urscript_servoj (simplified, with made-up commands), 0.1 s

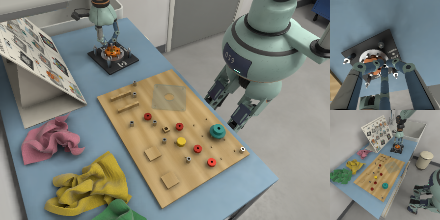R joints 29 44 85 5 45 102, 488 -285 57, 0 0 -100, -70 -71 0, 8, tips 0 -12 146, 10 6 146, -11 6 147. Torso joints 289. Base. Camera 739 479 606, -38 -52 -77, -85 53 6
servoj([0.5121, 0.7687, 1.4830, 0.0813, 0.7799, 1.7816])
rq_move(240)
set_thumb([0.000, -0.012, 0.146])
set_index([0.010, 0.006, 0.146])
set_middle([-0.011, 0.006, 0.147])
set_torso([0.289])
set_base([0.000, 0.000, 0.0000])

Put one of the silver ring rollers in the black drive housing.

servoj([0.5122, 0.7734, 1.4810, 0.0815, 0.7776, 1.7812])
rq_move(255)
set_thumb([0.000, -0.009, 0.145])
set_index([0.006, 0.003, 0.144])
set_middle([-0.007, 0.003, 0.144])
